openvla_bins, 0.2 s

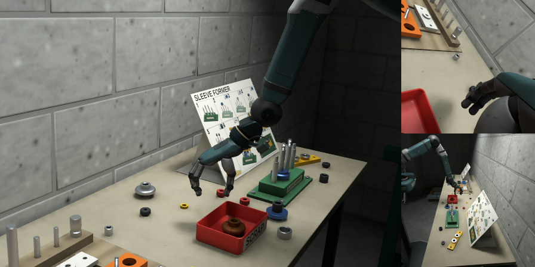R 30 141 1117, -6 95 29, -100 -7 3, 52, tips 15 13 124, 24 80 125, 6 81 125. Base. Camera 555, 6 -95 -29

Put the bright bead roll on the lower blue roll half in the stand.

102 120 149 127 136 130 139 128 128 128 128 128 128 128 128 128 128 128 128
